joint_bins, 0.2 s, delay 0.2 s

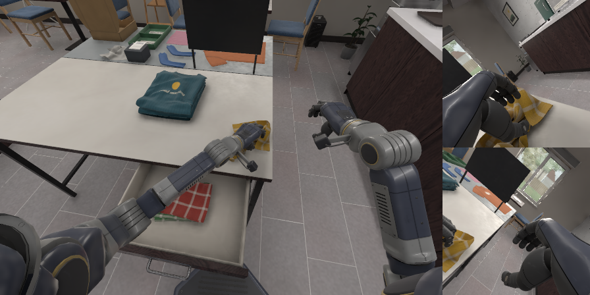R joints 67 39 -62 117 32 -64 11, 539 -247 1022, 47 7 -88, 87 12 47, 52, tips 15 13 125, 21 81 125, 4 80 125, -13 81 122, -28 83 109. L joints 13 33 -59 77 14 -25 15, 589 -94 866, 43 -33 -84, -66 52 -54, 41, tips 15 -19 124, 21 -75 125, 4 -74 125, -12 -76 122, -28 -78 109. Torso joints 576. Base. Head 5 52. Camera 108 5 1430, 61 5 -79, 9 -100 0

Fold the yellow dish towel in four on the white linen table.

128 128 128 128 128 128 128 139 128 128 128 128 128 128 128 128 128 128 128 128 128 128 128 126 127 128 120 127 136 127 108 128 128 128 128 128 128 128 128 128 128 128 128 128 128 128 128 128 128 128 128 128
